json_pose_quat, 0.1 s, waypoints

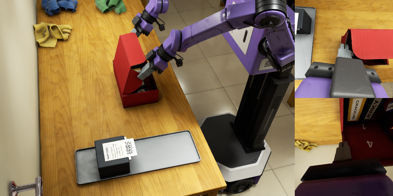R 586 -125 173, 66 9 -75, -18 98 -5, 2. L 582 113 174, 66 -6 -75, -15 -99 -5, 2. Base. Camera 772 1020 1028, -16 -67 -73, -97 23 0
{"right": {"position": [0.586, -0.125, 0.173], "rotation": [0.354, -0.093, 0.930, 0.011], "gripper": 0.002}, "left": {"position": [0.582, 0.113, 0.174], "rotation": [0.004, 0.931, -0.078, 0.356], "gripper": 0.002}, "base": [0.000, 0.000, 0.000]}

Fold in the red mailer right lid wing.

{"right": {"position": [0.577, -0.118, 0.158], "rotation": [0.441, -0.005, 0.897, 0.003], "gripper": 0.000}, "left": {"position": [0.575, 0.104, 0.154], "rotation": [-0.004, 0.899, 0.010, 0.437], "gripper": 0.000}}
